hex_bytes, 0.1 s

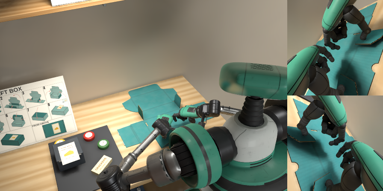R 158 1013 1058, -17 96 21, -86 -25 44, 40, tips 16 9 117, 15 86 118, 6 44 75, -10 40 67, -21 39 60. L 77 1014 1020, -3 96 28, -28 26 -92, 42, tips 15 -8 118, 15 -86 119, 6 -44 74, -10 -40 66, -21 -39 59. Base. Camera 1912, -2 61 79, 100 4 0

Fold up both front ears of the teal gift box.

80D80081A80080080093280080080080080080080080080080080080080080080080E805817800800800927800800800800800800800800800800800800800800800800800800
